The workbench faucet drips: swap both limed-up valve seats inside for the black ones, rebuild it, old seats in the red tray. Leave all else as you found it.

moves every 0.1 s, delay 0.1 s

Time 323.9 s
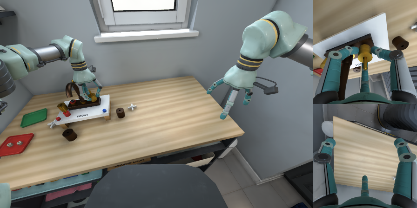C544 R572577333500600500400500498142t500418647i571541647m429541647e625537292 L415598368502599488587505550032t500524646i521488646m480487646e399534306

Lm513512493
Lt500492497i487504495m509511495
L500499499t500493497i488502496m507511496
Lt500495498i490501497m505510497
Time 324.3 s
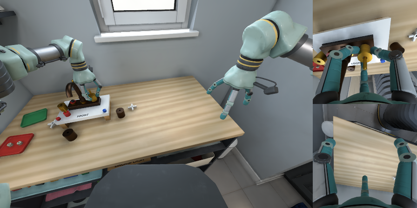C544 R572577333500600500400500498142t500418647i571541647m429541647e625537292 L415598368501599488583505556032t500525646i520488646m481487647e399534306

Lt500496498i491500497m504509497
Lt500493497i488502496m507511495
Lt500484493i478509489m518517488
L501499499500500500500t500475487i469515479m529522478
L501500499500501500500t500473486i467517477m531524476
L501501499500502500500
L501501498500508499500t500474486i469517478
L501501498500514498500
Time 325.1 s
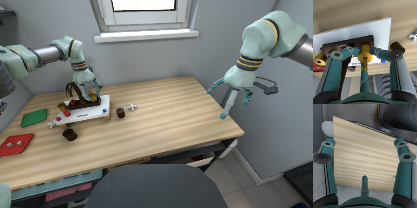C544 R572577333500600500400500498142t500418647i571541647m429541647e625537292 L415599368501599488584505554029t500523645i518488645m482487646e399534306

L501501498500519498500i469517479m530525476
L501501498500521497500
L501501498500522497500
L501501498500521497500i473520480m532522476
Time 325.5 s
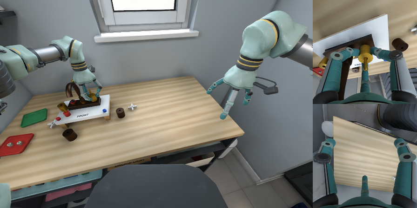C544 R572577333500600500400500498142t500418647i571541647m429541647e625537292 L414599368501599488592503538029t500523645i515485645m480490646e399534306

L502501498500519498500
L502501498500517498500i476523480m534518476
L502500497500515498500
L502500497500514498500i478525481m536515476
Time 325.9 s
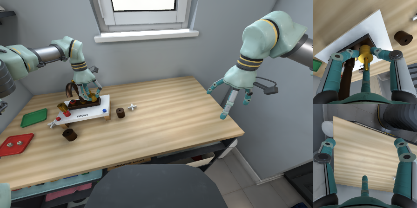C544 R572577333500600500400500498142t500418647i571541647m429541647e625537292 L414599369501599488598501520029t500523645i512483644m478494646e400534306

L502500497500514498500i479527481
L502500498500513499500
L502500498500511499500i480529481m537512476
L502500498500508499500
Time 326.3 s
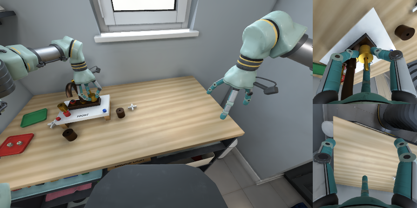C544 R572577333500600500400500498142t500418647i571541647m429541647e625537292 L415599368501599488600499507029t500523645i512483644m478494645e400533306

L501500498500506499500i481530481m537511476
L501500498500505499500t499474486i481531480
L501500498500505499500
Lt499474486i482532480m538510476
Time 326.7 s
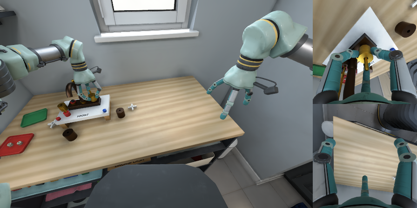C544 R572577333500600500400500498142t500418647i571541647m429541647e625537292 L414599369501599488600499501028t500523645i513484644m479494645e400533306

L502500498500504499500
L502500498500504499500t499474486i482533480m538509477
L502500498500505499500
L502500498500505499500t499473486i482534480
